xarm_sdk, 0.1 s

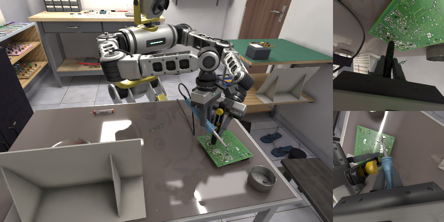R 576 -144 858, 13 1 -99, 18 -98 1, 19. L 603 -106 813, 15 -74 -66, 98 20 0, 21. Base. Camera 869 -575 1242, -62 54 -57, 64 77 3
right.set_servo_cartesian([575.7, -143.5, 858.0, 179.4, -7.7, 10.2])
right.set_gripper_position(147)
left.set_servo_cartesian([602.9, -106.2, 813.0, 180.0, 48.6, 101.2])
left.set_gripper_position(166)
base.move(0.0, 0.0, 0.0)

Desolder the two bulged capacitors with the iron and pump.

right.set_servo_cartesian([575.8, -145.2, 858.0, 179.9, -7.9, 10.7])
right.set_gripper_position(0)
left.set_servo_cartesian([602.8, -106.9, 811.0, 179.9, 48.2, 101.2])
left.set_gripper_position(0)
